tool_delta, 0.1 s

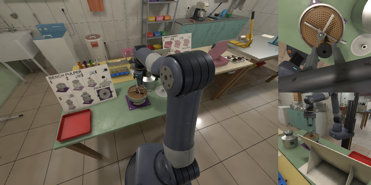R 8 455 498, 0 100 2, 41 -2 91, 34. Camera 675, 0 75 66, 100 0 0

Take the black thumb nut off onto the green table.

R450505509500500509488
